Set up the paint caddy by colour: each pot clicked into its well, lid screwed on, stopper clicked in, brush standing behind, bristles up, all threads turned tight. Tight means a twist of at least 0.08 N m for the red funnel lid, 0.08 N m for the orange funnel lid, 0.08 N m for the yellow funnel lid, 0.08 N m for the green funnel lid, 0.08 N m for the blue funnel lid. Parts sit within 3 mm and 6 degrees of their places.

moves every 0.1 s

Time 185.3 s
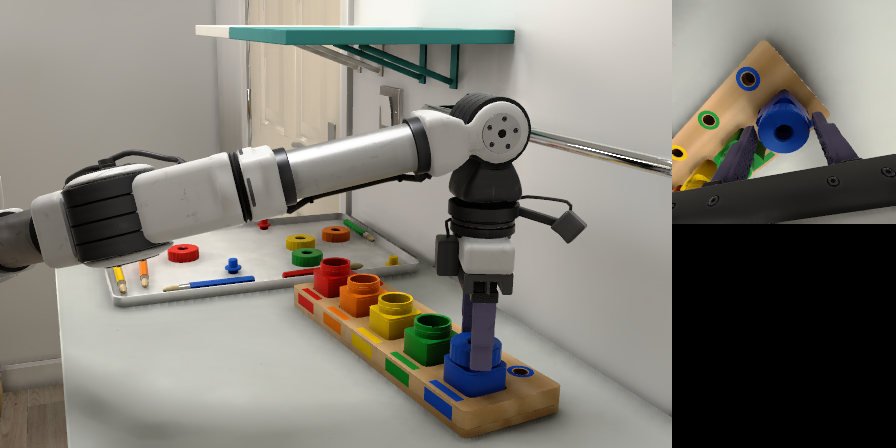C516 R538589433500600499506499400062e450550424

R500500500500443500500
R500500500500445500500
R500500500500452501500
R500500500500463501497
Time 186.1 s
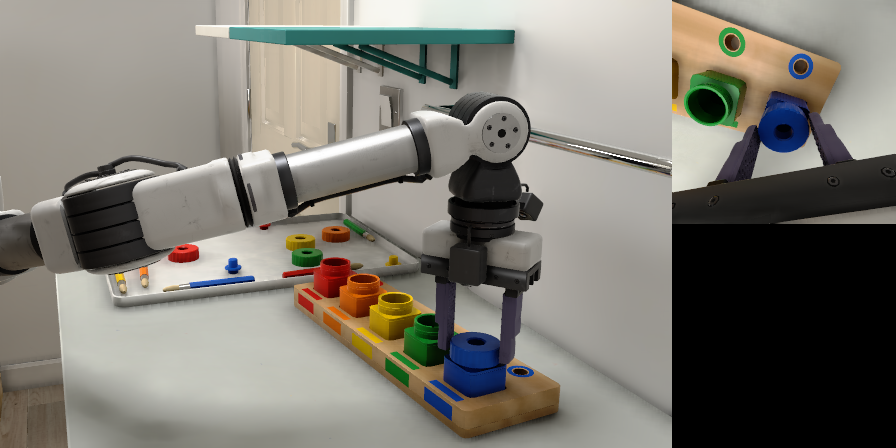C516 R538589433500600500586500449056e450551424

R500500500500500500497
hold
R500500500500500500497
hold
hold
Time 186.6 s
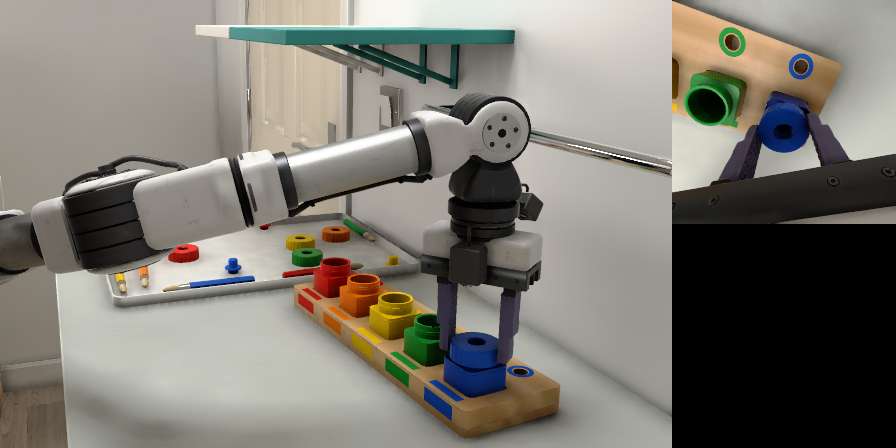C516 R538589433500600500586500449052e450551424

R500500500500502500500
R500500500500513500500
R500500500500527500500
R500500500500540500500
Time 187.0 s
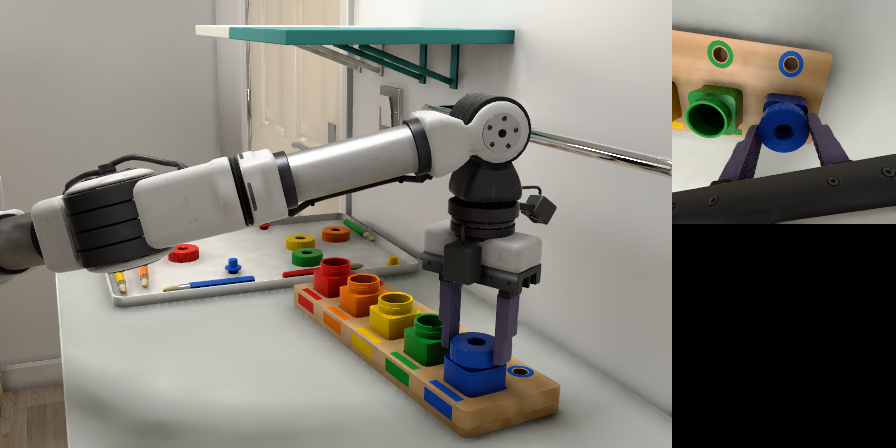C516 R538589433500600500569500428052e450551424

R500500500500549500500
R500501500500553500500
R501501500500554499500
R501501500500554500500
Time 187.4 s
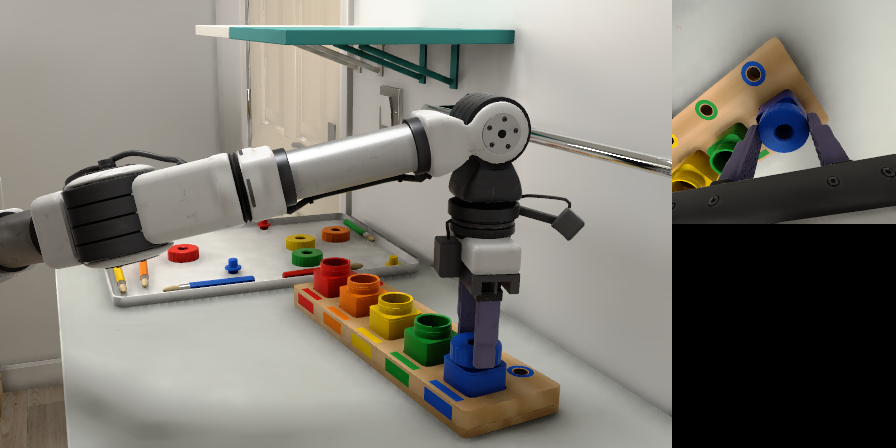C516 R538589433500600500500500400052e450550424

R501501500500554500500
R500501500500554500500
R500501500500553499500
R500501499500553500500
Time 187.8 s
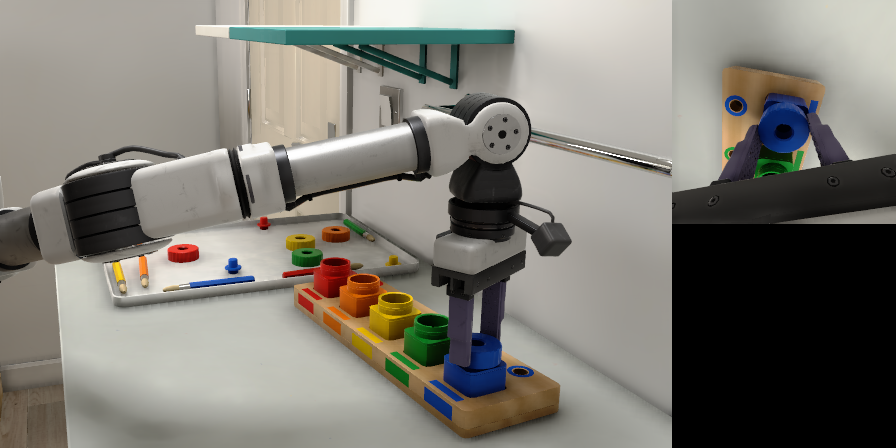C516 R538589433500600500430500429052e450549425

R500502499500554500500
R500502499500554500500
R500502499500554500500
R500502499500554500500
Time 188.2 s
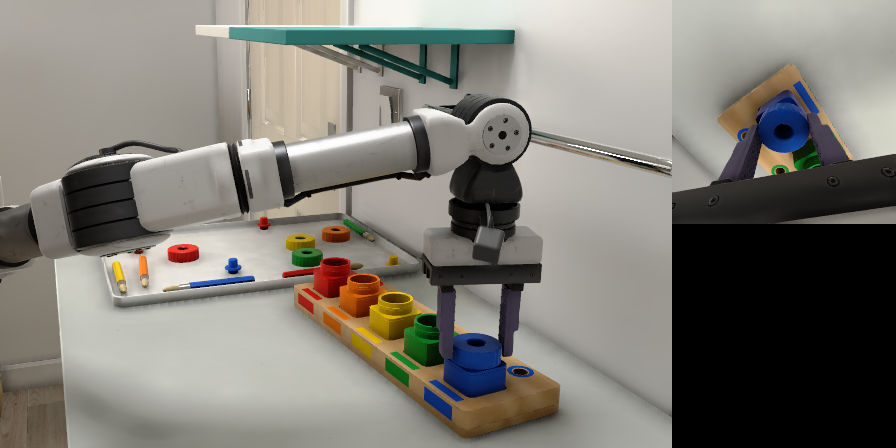C516 R538589433500600501400500500052e449548425

R500502499500554500500e498502498
R500502499500554500500
R500502499500553500500
R500502499500546500500
